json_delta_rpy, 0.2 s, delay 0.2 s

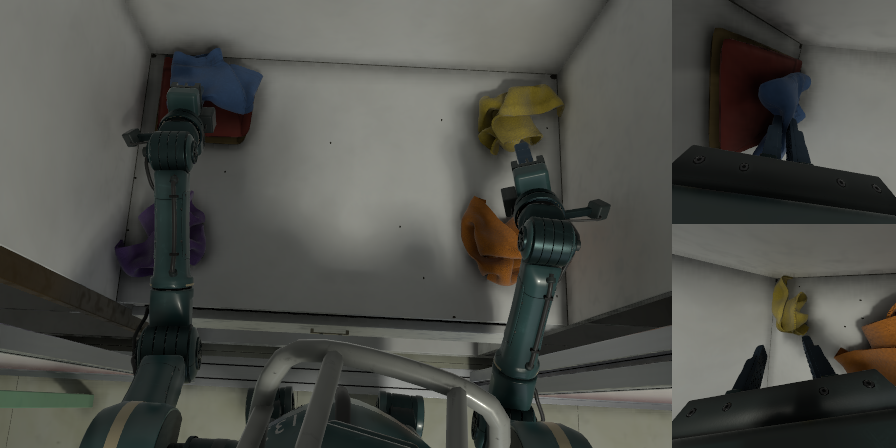R 532 -281 942, 77 -7 -64, -62 -34 -71, 50. L 661 273 870, 77 2 -64, 64 -1 77, 8. Base. Camera 146 14 1916, 27 0 -96, 5 -100 1

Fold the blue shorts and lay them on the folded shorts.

{"left": {"position": {"x": -5.0, "y": 1.2, "z": -4.4}, "rotation": {"roll": 0.2, "pitch": 0.9, "yaw": 0.0}, "grip": 0.04}}
